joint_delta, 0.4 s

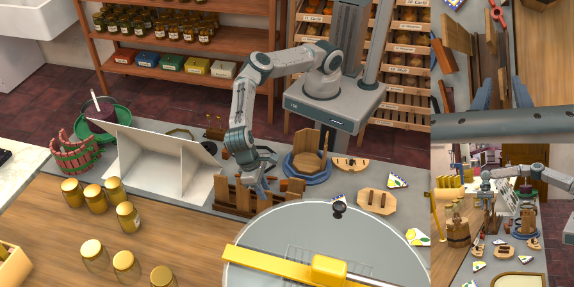R joints 20 72 69 56 -43 80 -81, 708 132 138, -11 33 -94, 94 34 0, 32. Torso joints 572. Base. Camera 1406 584 1127, -54 -50 -68, -62 78 -8

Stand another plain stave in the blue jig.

R499501499499501500499468 B500500500
